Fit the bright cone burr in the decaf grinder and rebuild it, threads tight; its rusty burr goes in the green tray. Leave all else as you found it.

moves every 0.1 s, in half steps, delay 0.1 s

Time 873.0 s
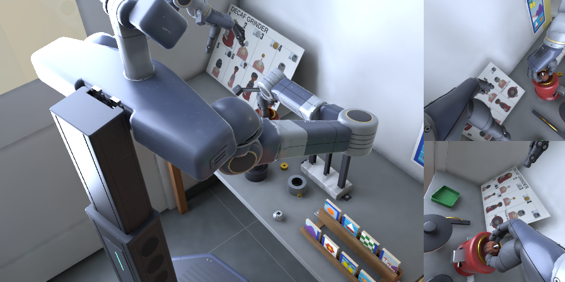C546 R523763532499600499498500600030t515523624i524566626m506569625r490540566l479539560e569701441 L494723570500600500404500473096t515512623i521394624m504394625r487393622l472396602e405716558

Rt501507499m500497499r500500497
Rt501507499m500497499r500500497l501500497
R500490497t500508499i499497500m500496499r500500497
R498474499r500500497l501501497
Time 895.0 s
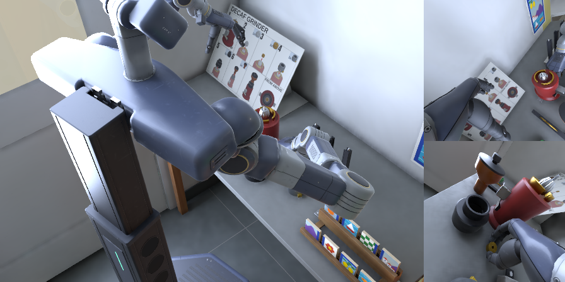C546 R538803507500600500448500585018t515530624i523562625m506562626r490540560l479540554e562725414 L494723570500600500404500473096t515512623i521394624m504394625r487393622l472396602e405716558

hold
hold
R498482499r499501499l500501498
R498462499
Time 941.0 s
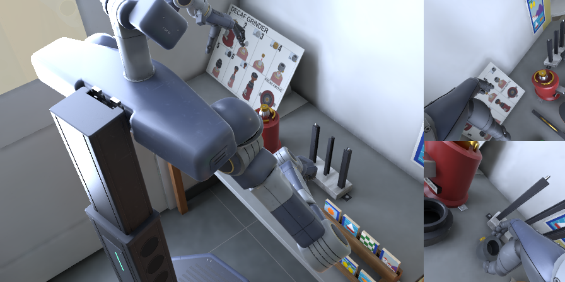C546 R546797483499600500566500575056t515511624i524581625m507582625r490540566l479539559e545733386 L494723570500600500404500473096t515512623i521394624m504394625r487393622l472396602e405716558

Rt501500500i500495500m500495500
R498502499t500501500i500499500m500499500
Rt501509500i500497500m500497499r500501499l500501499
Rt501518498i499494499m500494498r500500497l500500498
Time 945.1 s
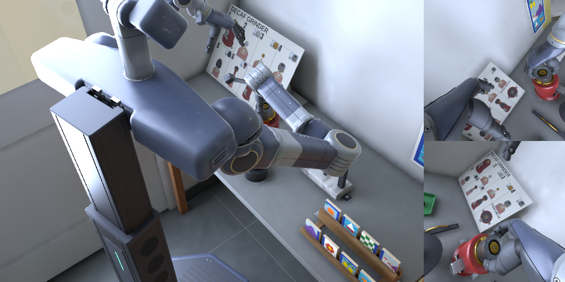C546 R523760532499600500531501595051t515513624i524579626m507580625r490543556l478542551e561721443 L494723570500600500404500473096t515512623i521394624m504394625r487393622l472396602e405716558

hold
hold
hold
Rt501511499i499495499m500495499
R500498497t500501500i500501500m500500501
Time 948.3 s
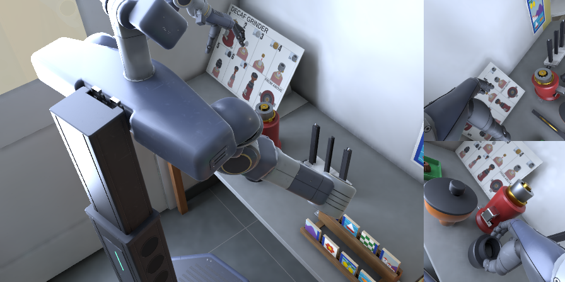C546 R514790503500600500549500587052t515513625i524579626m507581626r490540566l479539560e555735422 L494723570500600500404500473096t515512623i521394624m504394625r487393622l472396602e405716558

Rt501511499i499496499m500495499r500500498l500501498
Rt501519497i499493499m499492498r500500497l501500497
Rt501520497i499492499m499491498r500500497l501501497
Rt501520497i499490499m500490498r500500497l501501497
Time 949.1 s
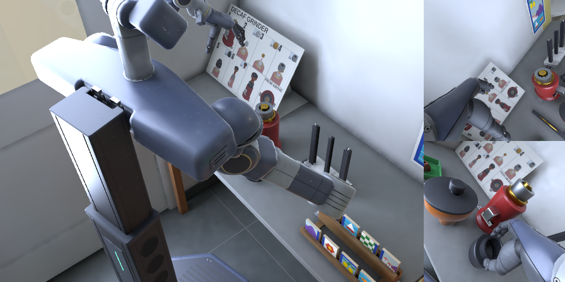C546 R514788503500600500549500587049t515514624i524578625m506579625r490540560l479540555e556734422 L494723570500600500404500473096t515512623i521394624m504394625r487393622l472396602e405716558

R493410505500490500500r500501498l500501498e521472525
R488400511500480500500e522466533
R484398520500472500500e524460540
R479400529500462500500r499501499l500501498e526450547
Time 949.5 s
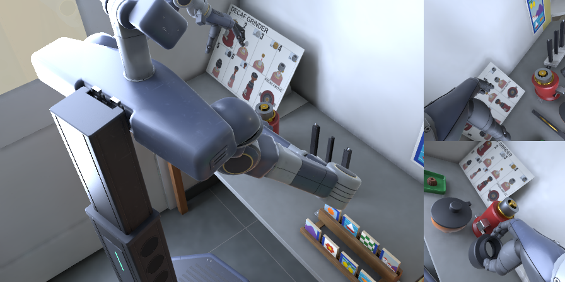C546 R512769505499600500539500592049t515514624i524578625m506579625r490541558l479541552e561727429 L494723570500600500404500473096t515512623i521394624m504394625r487393622l472396602e405716558

R474406538500452500500e528440548
R475412547500440500500
R480416556500432500500r500501499
R495428560500428500500
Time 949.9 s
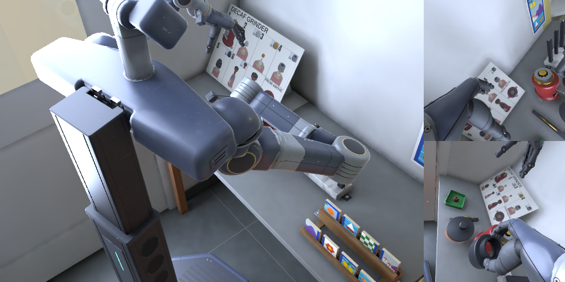C546 R508749514500600499500501600049t515514624i524578625m506579625r490542557l478542551e566713439 L494723570500600500404500473096t515512623i521394624m504394625r487393622l472396602e405716558

R513440560500426503500
R537458553500426503500
R554474544502426501500
R563488533502426501500
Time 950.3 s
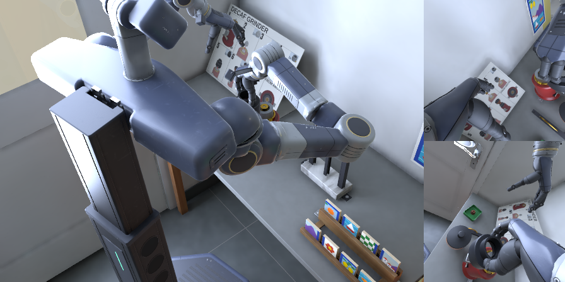C546 R514737528501600499442501581049t515514624i524578625m506579625r490542556l478542551e567706444 L494723570500600500404500473096t515512623i521394624m504394625r487393622l472396602e405716558

R559500522502428501500
R541514513502446501500
R520522504502468501500
R507516498500486500500
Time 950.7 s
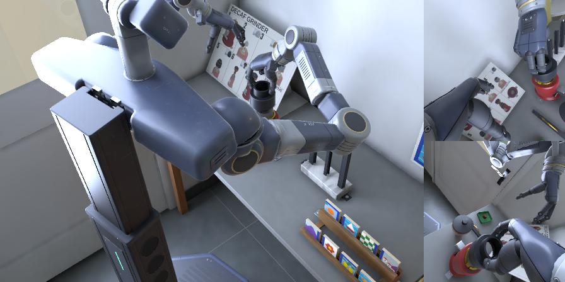C546 R523738532499600499416500554049t515514624i524578625m506579625r490542556l478542551e565708449 L494723570500600500404500473096t515512623i521394624m504394625r487393622l472396602e405716558

R501506498
R500500497
hold
hold
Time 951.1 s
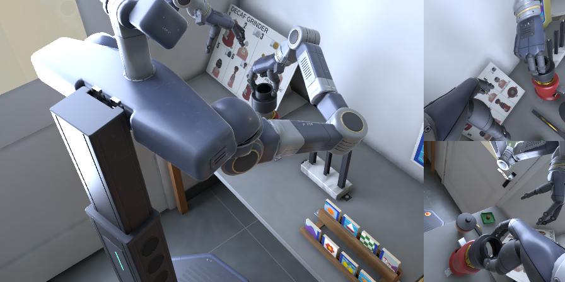C546 R523740532500600499414500551049t515514624i524578625m506579625r490542556l478542551e565708449 L494723570500600500404500473096t515512623i521394624m504394625r487393622l472396602e405716558

hold
hold
R500498497
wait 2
R499502494
R499506494
R499514494
R498520496
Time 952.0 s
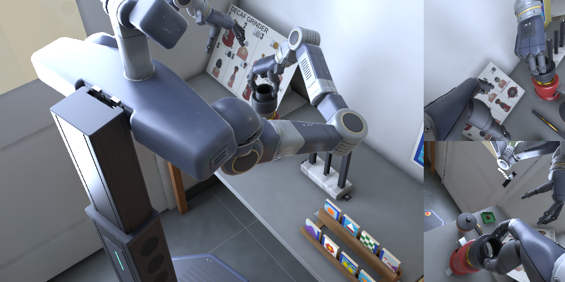C546 R523741531500600499414500551049t515514624i524578625m506579625r490542556l478542551e565709449 L494723570500600500404500473096t515512623i521394624m504394625r487393622l472396602e405716558

R500526497e498506499
R498526499
R500526497
R498526496
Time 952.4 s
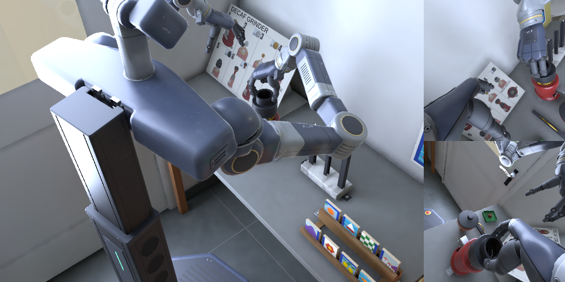C546 R523747531500600499414500551049t515514624i524578625m506579625r490542556l478542551e564711448 L494723570500600500404500473096t515512623i521394624m504394625r487393622l472396602e405716558

R500522497
R500514497
R500508497
hold
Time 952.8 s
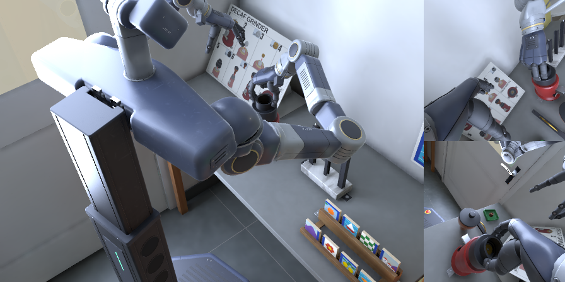C546 R523751531500600500414500551049t515515624i524578625m506579625r490542556l478542551e564713447 L494723570500600500404500473096t515512623i521394624m504394625r487393622l472396602e405716558

R500502497
hold
R500502497500506500500t501524495i499488498m500488497r500501500
R500502497498540499500t502535490i498482496m500482495l500500501
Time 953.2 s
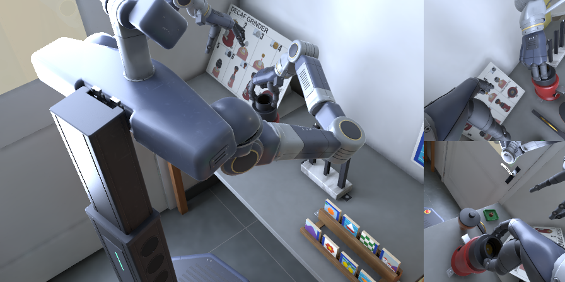C546 R523751531500600500415500552049t515515624i524578625m506579625r490542556l478542551e564714447 L494723570500600500404500473096t515512623i521394624m504394625r487393622l472396602e405716558

R500502497498580499500t503538489i498481496m499481494
R500502497501596498500i498481496m499480494
R501502496501596498500t504538489
R503502497500594500500
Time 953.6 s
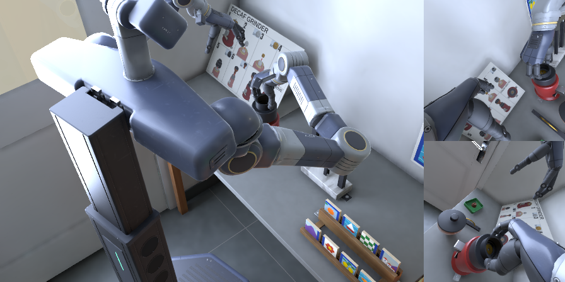C546 R523751531500600499462501593048t513516624i525577625m506579625r490543556l478542551e565715439 L494723570500600500404500473096t515512623i521394624m504394625r487393622l472396602e405716558

R503502497500594500500
R501502496500596500500
R501502496500602500500
R502502494500608500500
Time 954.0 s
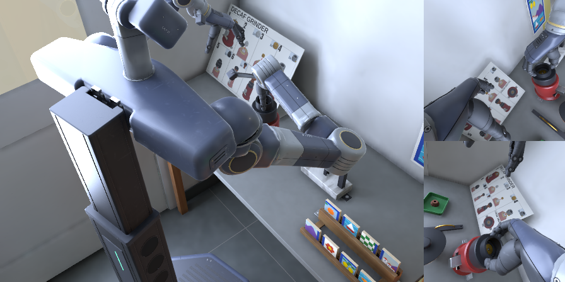C546 R523751532499600500532501595048t513516624i525577625m506579625r490543556l478542551e562719445 L494723570500600500404500473096t515512623i521394624m504394625r487393622l472396602e405716558

R502502494498612499500e450510591
R502500494498612499500
R501500493500600497500e441504583
R498502493498586499500t505538489i497480496l500500499e469456573
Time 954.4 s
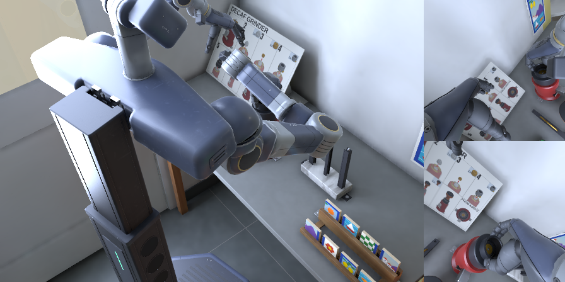C546 R523751532499600501590500544048t514516624i525578625m506579625r490543556l478542551e550721464 L494724570500600500404500473096t515512623i521394624m504394625r487393622l472396602e405716558

R499502492498572499500t503527494i497486498m500486497e497404564
R501500493498546499500t500508499i499496499m500496499l501500500e500424541
Rt499499500i500501500m500501500l500500501e500466516
R499502494499492502500t498498500i500502500m500502500e511476499
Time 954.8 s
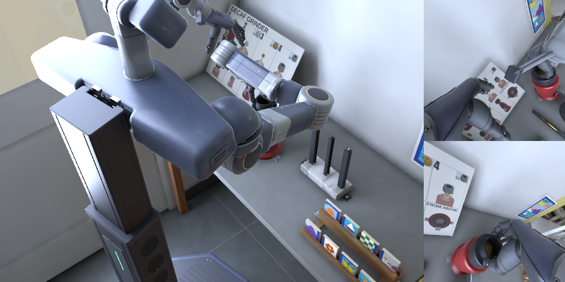C546 R523751532500600500599500510051t516514624i525579625m507581625r490543556l478542551e550707473 L494724570500600500404500473096t515512623i521394624m504394625r487393622l472396602e405716558

R501502496500468500500t498497500i500502500m500503500e524478483
R501500498500434500500t499495500i500503500m500504500
R501498498500406500500t500495500i500504500r500500503l500500502e560476433
R501498498500394500500t500498500i499502500m499500500r500498506l501498505
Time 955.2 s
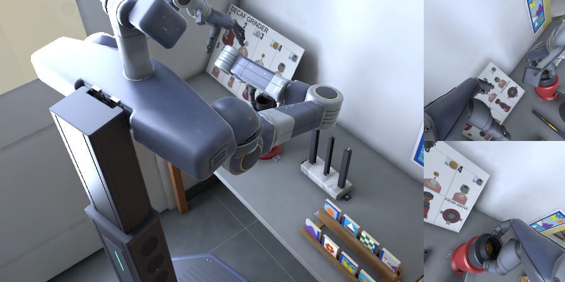C546 R523752532500600500585500552059t514510625i525583625m507585625r490543557l477542552e558702464 L494723570500600500404500473096t515512623i521394624m504394625r487393622l472396602e405716558

R500498497500392500500t500501500i499500500m500498500r500499504l502497504e560478407
R500498497502392501500r500497504l501498504
R500498497502396501500r500498504l501499503e538486412
R500496497502408501500i500499500l500500502
